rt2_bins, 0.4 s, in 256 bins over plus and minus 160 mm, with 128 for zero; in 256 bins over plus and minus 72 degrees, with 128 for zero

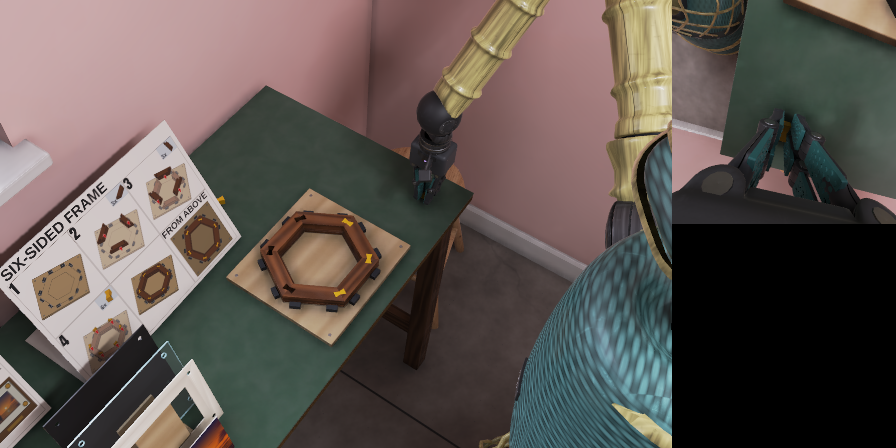R 458 -501 31, 0 0 -100, 97 -25 0, 12. Base. Camera 291 537 1314, 20 -56 -81, -94 -34 0

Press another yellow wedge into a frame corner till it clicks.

0 156 148 166 128 128 120 255 128 128 128
